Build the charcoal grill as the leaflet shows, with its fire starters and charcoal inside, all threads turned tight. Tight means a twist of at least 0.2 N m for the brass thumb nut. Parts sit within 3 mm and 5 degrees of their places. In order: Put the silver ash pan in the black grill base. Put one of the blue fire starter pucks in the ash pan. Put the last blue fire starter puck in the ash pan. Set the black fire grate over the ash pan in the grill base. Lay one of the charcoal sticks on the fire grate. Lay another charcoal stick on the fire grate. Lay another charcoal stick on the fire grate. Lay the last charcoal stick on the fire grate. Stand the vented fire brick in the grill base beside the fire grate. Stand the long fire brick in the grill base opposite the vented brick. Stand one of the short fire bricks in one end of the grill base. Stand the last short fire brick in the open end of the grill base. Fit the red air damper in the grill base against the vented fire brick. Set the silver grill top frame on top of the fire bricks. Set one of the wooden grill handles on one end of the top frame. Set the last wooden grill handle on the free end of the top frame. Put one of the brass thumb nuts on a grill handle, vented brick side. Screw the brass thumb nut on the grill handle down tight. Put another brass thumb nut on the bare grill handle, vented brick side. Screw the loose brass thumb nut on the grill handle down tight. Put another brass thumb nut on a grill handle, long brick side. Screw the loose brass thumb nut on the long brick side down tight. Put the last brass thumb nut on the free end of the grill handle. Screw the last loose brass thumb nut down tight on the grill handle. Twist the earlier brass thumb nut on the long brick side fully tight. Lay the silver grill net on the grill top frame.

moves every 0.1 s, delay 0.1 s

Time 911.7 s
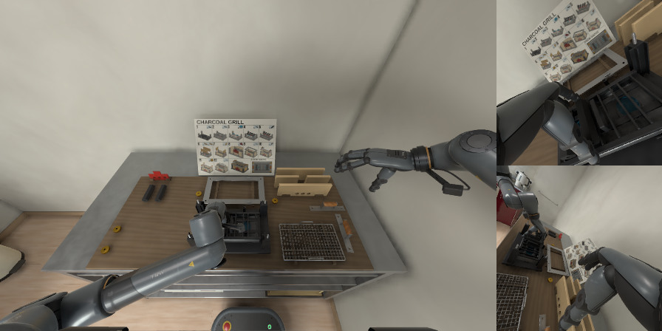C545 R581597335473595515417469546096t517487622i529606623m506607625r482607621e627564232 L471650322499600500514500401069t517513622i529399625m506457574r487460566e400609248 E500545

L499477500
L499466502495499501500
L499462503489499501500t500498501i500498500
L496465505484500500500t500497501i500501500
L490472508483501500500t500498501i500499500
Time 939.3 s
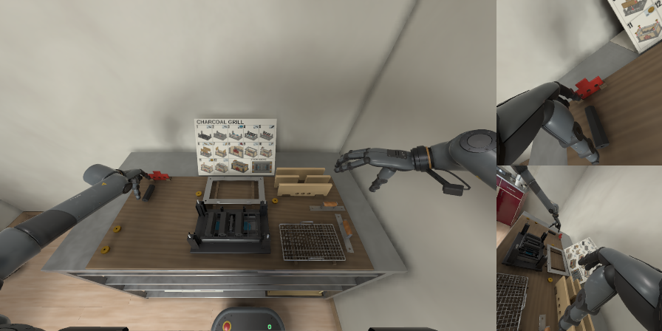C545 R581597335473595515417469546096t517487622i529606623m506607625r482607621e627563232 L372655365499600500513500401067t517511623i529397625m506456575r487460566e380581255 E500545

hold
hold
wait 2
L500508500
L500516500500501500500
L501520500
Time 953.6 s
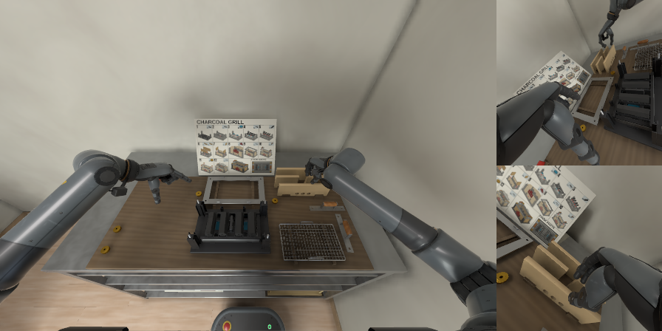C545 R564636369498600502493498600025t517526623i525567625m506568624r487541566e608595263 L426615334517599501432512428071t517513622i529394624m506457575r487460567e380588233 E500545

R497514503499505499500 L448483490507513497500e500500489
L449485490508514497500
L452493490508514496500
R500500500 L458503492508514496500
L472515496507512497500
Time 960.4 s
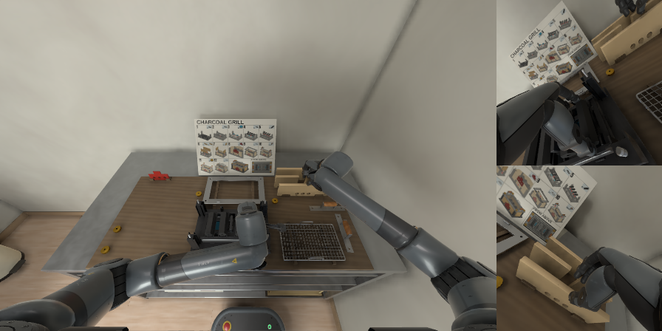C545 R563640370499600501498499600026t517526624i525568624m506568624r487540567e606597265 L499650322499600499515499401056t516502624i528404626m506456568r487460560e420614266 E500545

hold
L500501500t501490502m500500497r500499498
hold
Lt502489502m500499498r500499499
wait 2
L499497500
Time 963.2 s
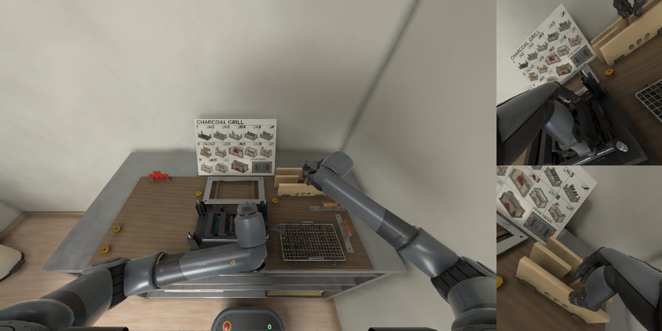C545 R563640370499600501498499600026t517526624i525568624m506568624r487540567e606597265 L499650322498600500513500401057t517503624i528404626m506455564r487458557e418613266 E500545

L500500500
hold
L500500500
hold
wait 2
Lt501490501r500499499
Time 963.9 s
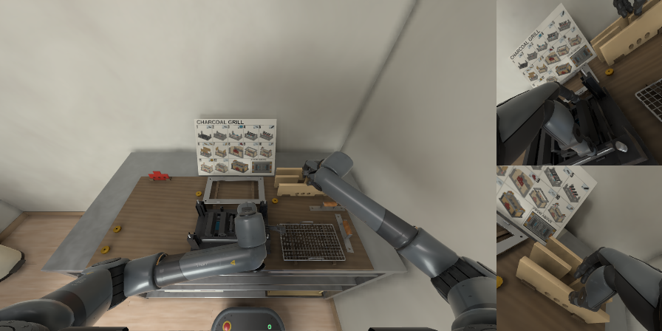C545 R563640370499600501498499600026t517526624i525568624m506568624r487540567e606597265 L499650322498600500513500401058t516504624i528403626m506455564r486457556e419613266 E500545

Lt500495501i500503501
Lt500501500i500499500r500501500
Lr500501501
Lt500501500i500498499
Lt500501500i500498499
Lt500502500i500497499
Lt501502499
Lt501502500i500496499
Li500496499
hold
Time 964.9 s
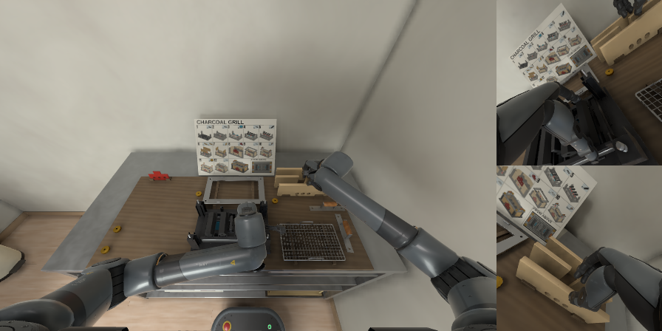C545 R563640370499600501498499600026t517526624i525568624m506568624r487540567e606597265 L499650322498600500513500401065t517509623i528401626m506455564r487458557e419613266 E500545

Lt500501500m500500502r500500501
Lt500503499i500497499m500501506r500501505
Lt500503499i500497499m500500506r500501505
Li500496499m500500506r500501506
Lm500500506r500501505
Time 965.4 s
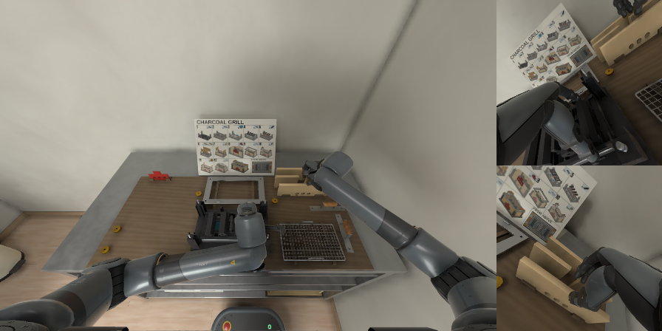C545 R563640370499600501498499600026t517526624i525568624m506568624r487540567e606597265 L499650322498600500513500401068t517512622i529398625m506456569r487459562e419613266 E500545

Lt500501500
Lr500500502
Lm500500501r500500501
R500500499 L498491501499502499500
R501501499500500499500 L495476503497506499500
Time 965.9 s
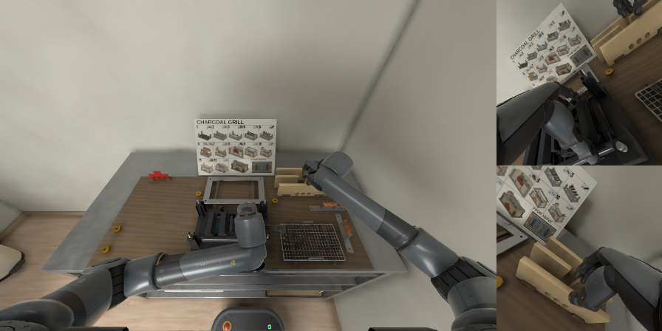C545 R563640370499600501498499600026t517526624i525568624m506568624r487540567e606597264 L499650322499600500513500401071t517513622i529395624m506456574r487460566e418613266 E500545

R501502499 L485467509495510498500
L473467518493513497500
L463472524493514497500
L457478526493513497500
L455483524496513497500e462474493
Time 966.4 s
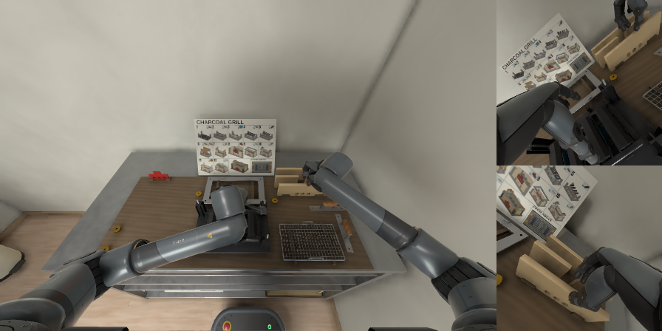C545 R563641370500600501498499600026t517526624i525568624m506568624r487540567e606597264 L484634331503599488490488401071t517513622i529395624m506456575r487460566e404604267 E500545

L455484519499514496500
L455485512501516495500
L454486507503517494500
L454486504504517494500
L454486502504517494500
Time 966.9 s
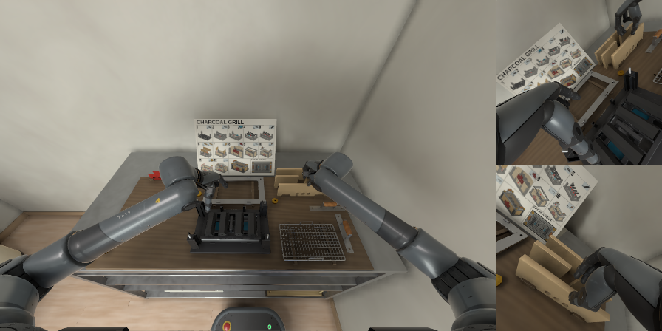C545 R563641370500600501498499600026t517526624i525568624m506568624r487540567e606597264 L459626337508599489460493409071t517513622i529395624m506456575r487460566e384589255 E500545

L453486500504516495500
L451486498505515496500
L449484495507514496500e484470467
L448483493508513496500e489478465
L448483491508513496500e494487468
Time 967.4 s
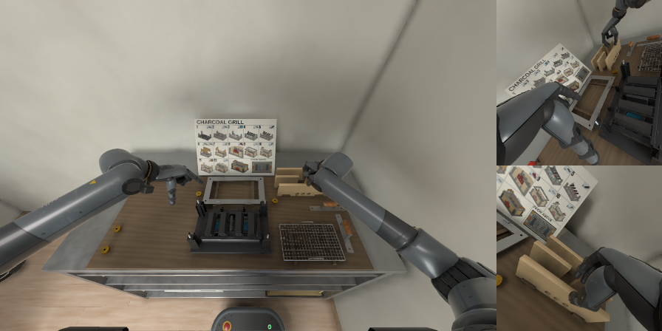C545 R563641370500600501498499600026t517526624i525568624m506568624r487540567e606597264 L436619335514599496438506422071t517513622i529395624m506456575r487460566e374572237 E500545

L448484491508513496500e499500473
L448484491507512496500
L448484491507513497500
L450490491507514497500
L453499491508514496500
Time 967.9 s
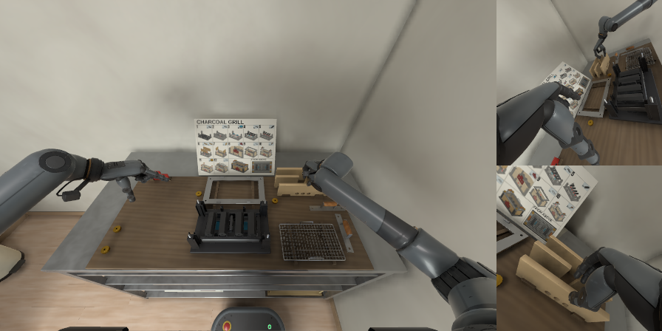C545 R563640370500600501498499600026t517526624i525568624m506568624r487540567e606597264 L409609331521598508423521440071t517513622i529395624m506456575r487460566e375576227 E500545

L466511493507513496500
L482521496505511497500
L494520499503507499500
L500511500
L501502500500501500500
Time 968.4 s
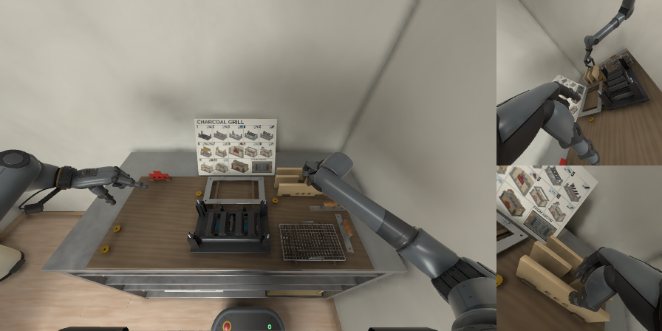C545 R563640370500600501498499600026t517526624i525568624m506568624r487540567e606597264 L397615328528595514415531458071t517513622i529395624m506456575r487460566e378583228 E500545

hold
hold
hold
hold
hold
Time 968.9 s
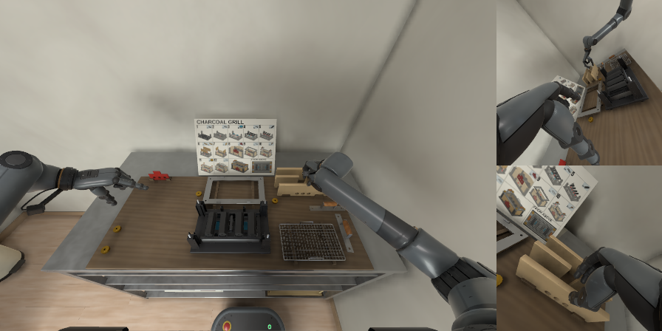C545 R563641370500600501498499600026t517526624i525568624m506568624r487540567e606597264 L397615328528595514415531458071t517513622i529395624m506456575r487460566e377583229 E500545

hold
hold
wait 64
R500508499500501500500
R500516499
R500520499
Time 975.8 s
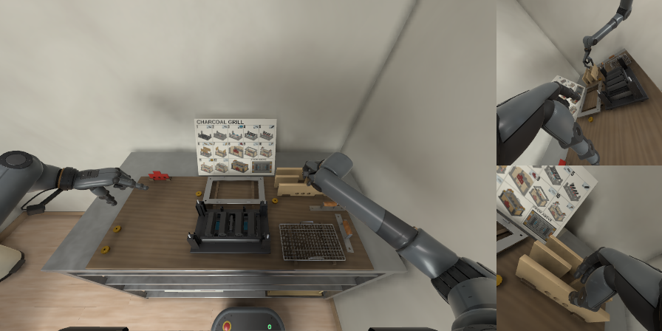C545 R563643370500600501498499600026t517526624i525568624m506568624r487540567e605598264 L397615328528595514415531458071t517513622i529395624m506456575r487460566e377583229 E500545

R500518500
R500514500
R500509500
R500504500
hold
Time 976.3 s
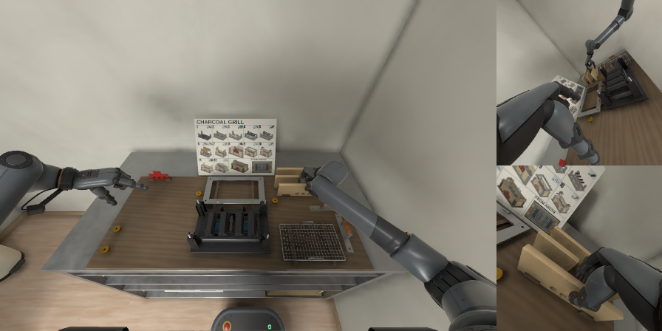C545 R563650370500600501499499600026t517526624i525568624m506568624r487540567e604600263 L397615328528595514415531458071t517513622i529395624m506456575r487460566e377583229 E500545

hold
Rt500503500i500498500m500498500
Rt500505500i500496500m500496500
Rm500496500
Rt500504500i500496500m500496500
Rt500504500i500496500m500496500
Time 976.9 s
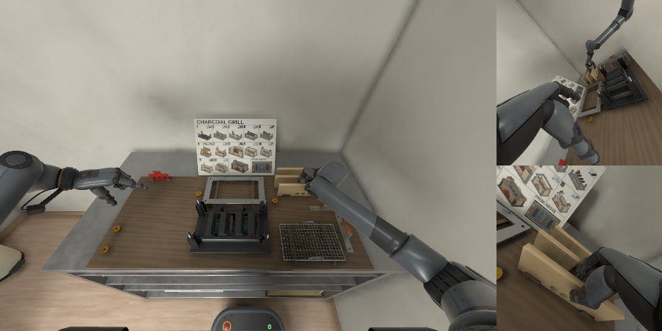C545 R563650370500600501499499600017t517530624i525564624m506564624r487540567e604600263 L397615328528595514415531458071t517513622i529395624m506456575r487460566e377583229 E500545

Rt500504500i500496500m500496500
Rt500504500i500496500m500496500
Rt500499500i500496500m500495500
Rt500506498i500498499m500498499r500500499
Rt502521493i499492497m500493496r500500497
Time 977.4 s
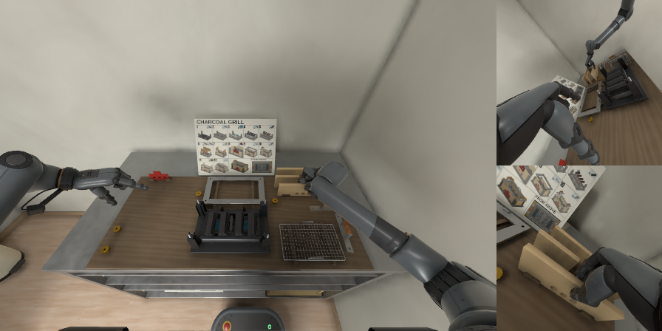C545 R563650370500600501499499600011t517531624i525559625m506559625r487540567e604600263 L397615328528595514415531458071t517513622i529395624m506456575r487460566e377583229 E500545

Rt504533485i499487494m500488493
Rt505534483i499484493m500485492r500500497
Rt505533484i499483493m500484492r500500497
Rm500483492r500500497
Rr500500497
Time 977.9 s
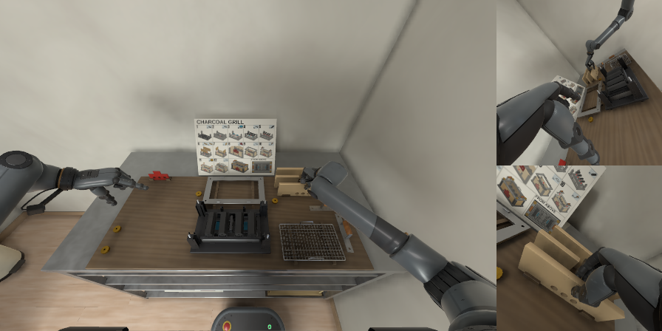C545 R563650370500600501499499600008t517536623i525560624m506560624r487541562e604600263 L397615328528595514415531458071t517513622i529395624m506456575r487460566e377583229 E500545

Rr500500497
hold
Rr500501497
hold
R498491499
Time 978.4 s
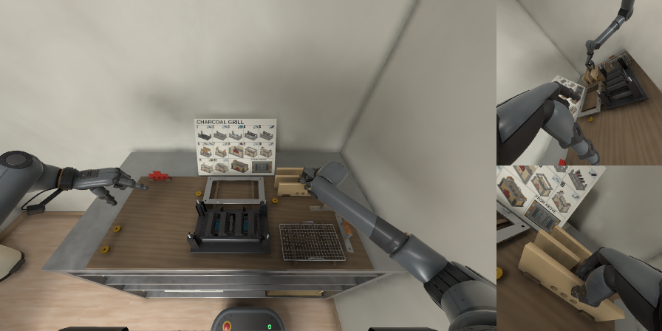C545 R563650370500600501499499600008t517536623i525560624m506560624r487541558e604600263 L397615328528595514415531458071t517513622i529395624m506456575r487460566e377583229 E500545

R495477498r500501499
R484467495 L500500499
R469466489
R458469485
R453474484
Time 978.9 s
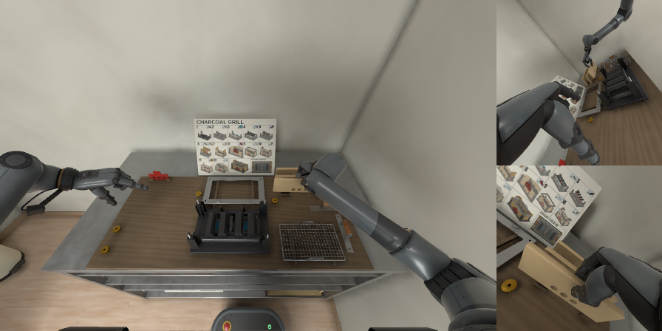C545 R549635365500600501499499600008t517536623i525560624m506560624r486542557e603600265 L397615328528595514415531458071t517513622i529395624m506456575r487460566e377583229 E500545

R451478483e486505514
R451479483e484504516
R452479483
R452479483
R451479483
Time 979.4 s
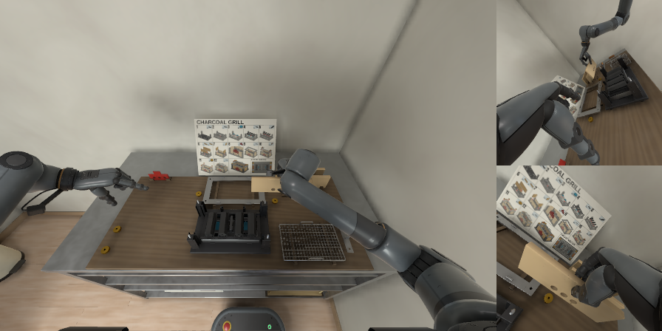C545 R526625356500600501499499600008t517536623i525560624m506560624r486542557e593603274 L397616328528595514415531458071t517513622i529395624m506456575r487460566e377583229 E500545

R451479483
R451478484 L500500500
R452479483500501501500
R452479483e466497522
R452479483
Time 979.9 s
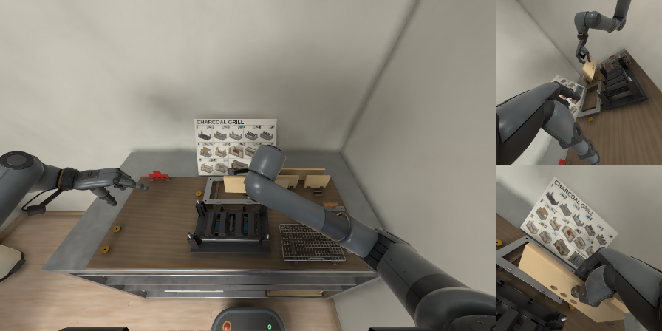C545 R500614346500600501500499600008t517536623i525560624m506560624r486542557e575604285 L397616328528595514415531458071t517513622i529395624m506456575r487460566e377583229 E500545

R454487484
R456502485
R467514488
R484520494
R497518498
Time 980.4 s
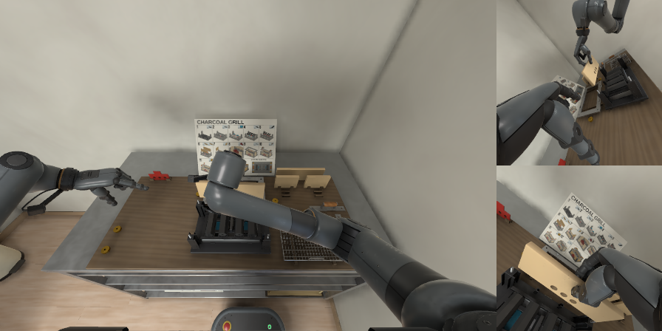C545 R481616339500600501500499600008t517536623i525560624m506560624r486542557e562604288 L397616328528595514415531458071t517513622i529395624m506456575r487460566e378583229 E500545

R502509500
hold
hold
hold
hold
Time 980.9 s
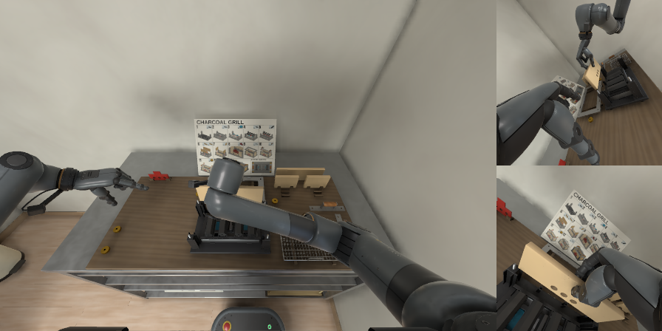C545 R481619339500600501499499600008t517536623i525560624m506560624r486542557e562605287 L397616328528595514415531458071t517513622i529395624m506456575r487460566e378583229 E500545

hold
hold
hold
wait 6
Rt506532485m500483491
hold
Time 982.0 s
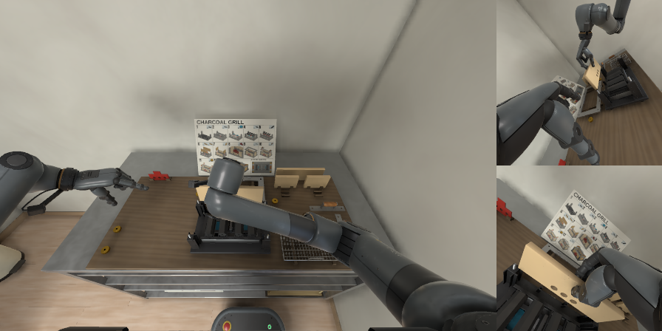C545 R481619339500600501499499600008t517536623i525560624m506560624r486542557e562605287 L397616328528595514415531458071t517513622i529395624m506456575r487460566e377583229 E500545

hold
hold
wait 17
Rt504531485i499482493
hold
hold
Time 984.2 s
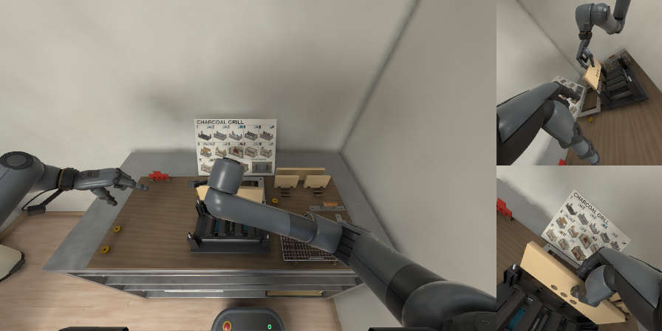C545 R481619339500600501499499600008t518535623i525560624m506559624r486542557e562605287 L397616328528595514415531458071t517513622i529395624m506456575r487460566e378583229 E500545

R500501499500499500500
R500503498501498499500
R501505497502498499500
R501505497502499499500
R501505498502499500500
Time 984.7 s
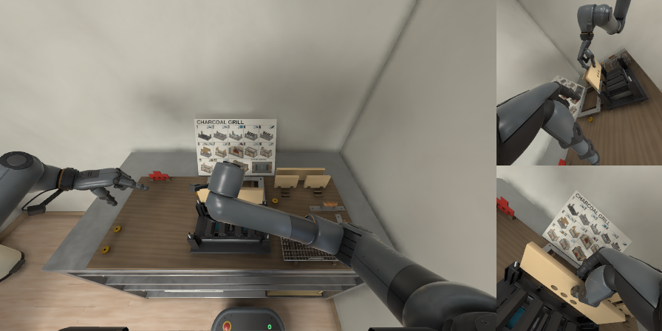C545 R481621338501600503497497600008t517535623i525560624m506559624r486542557e563606287 L397616328528595514415531458071t517513622i529395624m506456575r487460566e377583229 E500545

R500504499
R500504500
R500504500
R500505500
R500505500
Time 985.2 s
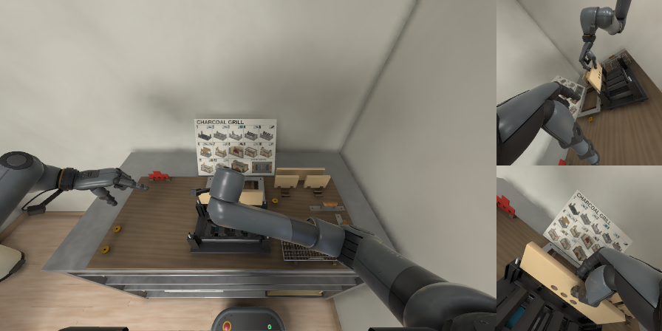C545 R481624338501600504496496600008t517535623i525560624m506559624r486542557e564606286 L397616328528595514415531458071t517513622i529395624m506456575r487460566e378583229 E500545

R500499500
R501499499
hold
hold
hold
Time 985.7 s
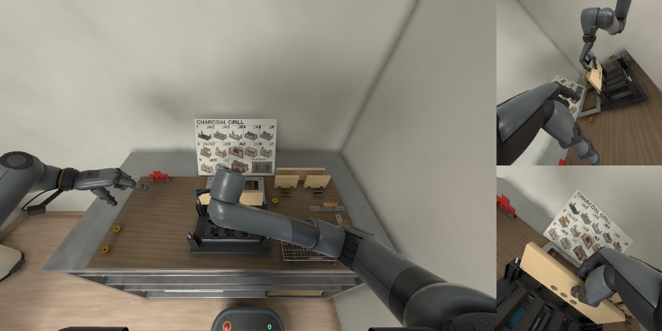C545 R481624338501600504496496600008t517535623i525560624m506559624r486542557e564606285 L397616328528595514415531458071t517513622i529395624m506456575r487460566e378583228 E500545

hold
hold
R500497500
R500495500
hold
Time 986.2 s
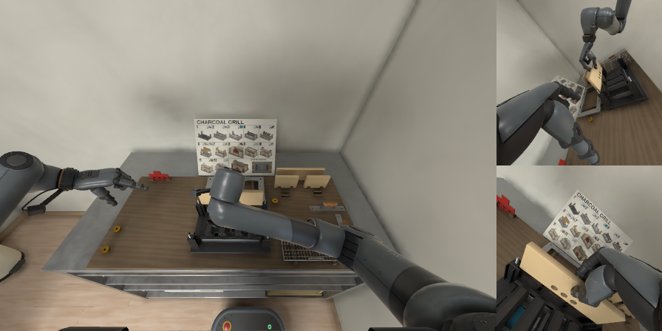C545 R481623338500600504496496600008t517535623i525560624m506559624r486542557e564606286 L397616328528595514415531458071t517513622i529395624m506456575r487460566e378583229 E500545

hold
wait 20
Rt503531486i499482492m500483491
hold
hold
hold
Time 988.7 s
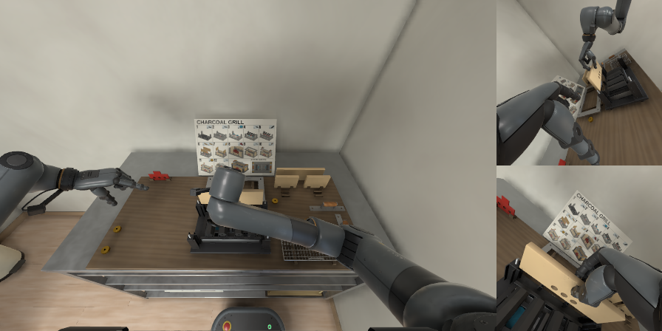C545 R481623338501600504496496600008t517535623i525559624m506559624r486542557e564606286 L397616328528595514415531458071t517513622i529395624m506456575r487460566e378583229 E500545

hold
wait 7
R500499500500499500500
R501499500500498501500
R502499501500497502500
R501502500500498501500
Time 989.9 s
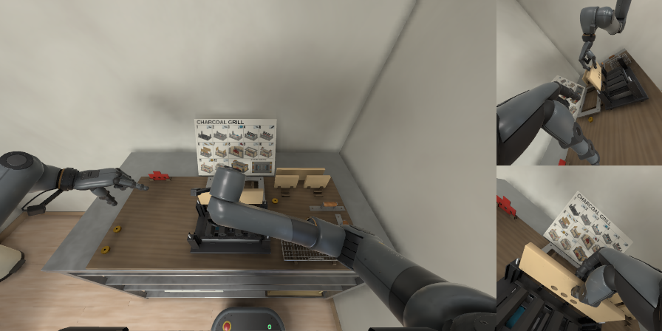C545 R482623339500600504495496600008t517535623i525559624m506559624r486542557e566606285 L397616328528595514415531458071t517513622i529395624m506456575r487460566e378583229 E500545

R501504500
R500504500
R500504500
R500505499
R500504499
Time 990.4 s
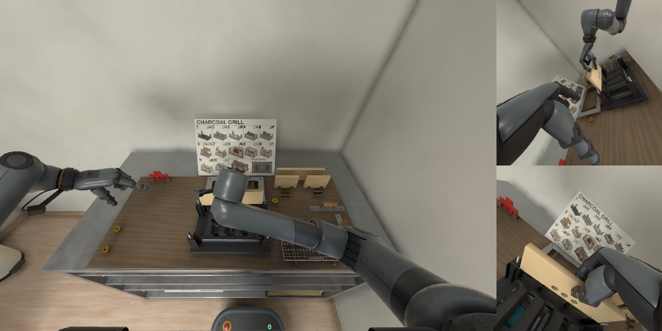C545 R482625339499600504493496600008t517535623i525559624m506559624r486542557e566607285 L397616328528595514415531458071t517513622i529395624m506456575r487460566e378583229 E500545

hold
R501500500t505532485m500484491
hold
hold
R500508500
R500518500
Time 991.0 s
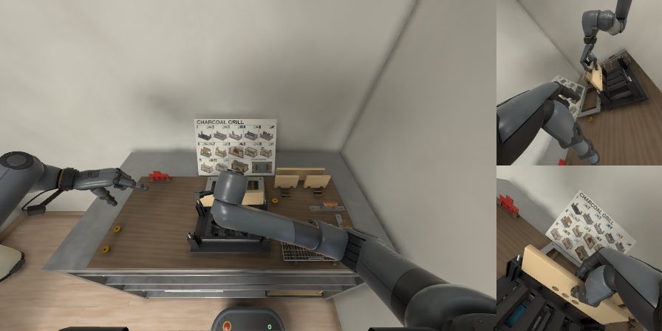C545 R482628339499600504493496600008t517535623i525559624m506558623r486542557e566607284 L397616328528595514415531458071t517513622i529395624m506456575r487460566e378583229 E500545

R501524500
R501526499
R503528500
R505530499499500501500t504534483i499484493m500486494e506504493
R505535499e507505493
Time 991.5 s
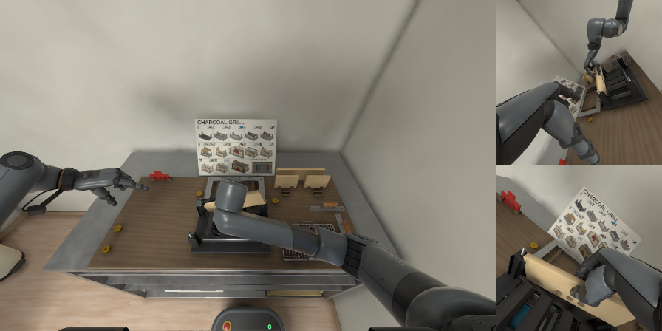C545 R480635340498600507493493600007t517535623i525559624m506559622r486542557e567609283 L397616329528595514415531459071t517513622i529395624m506456575r487460566e377583230 E500545

R504538500e505506492
R504537500496501499500
R500502505499500500500
L500503506
hold
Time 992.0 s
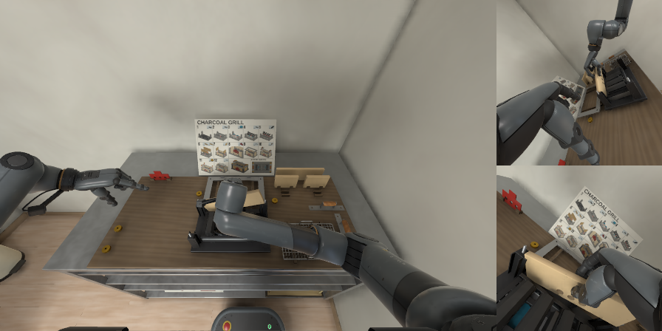C545 R480634340498600507492493599008t517535623i525559624m506558623r486542557e567609282 L397616328528595514415531458071t517513622i529395624m506456575r487460566e378583229 E500545

hold
hold
R500504501
R500503501
R500502501
